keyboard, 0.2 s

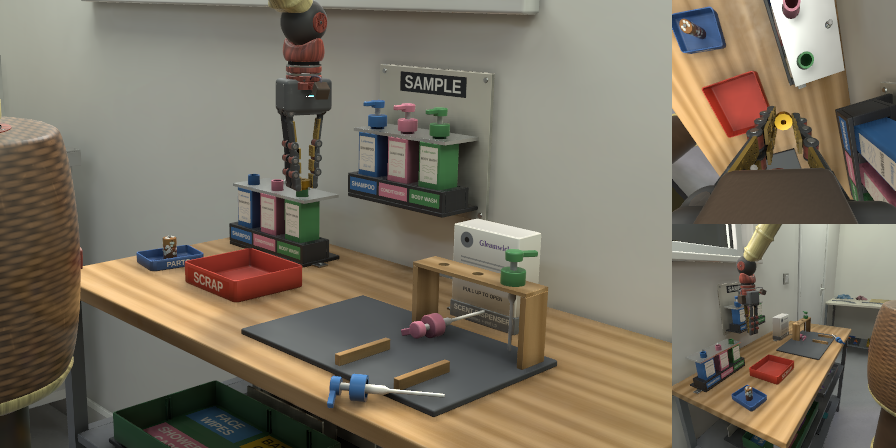R -57 333 1739, 0 100 0, 90 0 44, 25. Base. Camera 517, 0 23 97, 100 -1 0

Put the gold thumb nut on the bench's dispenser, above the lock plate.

> a6 r1 w45 q5 x8
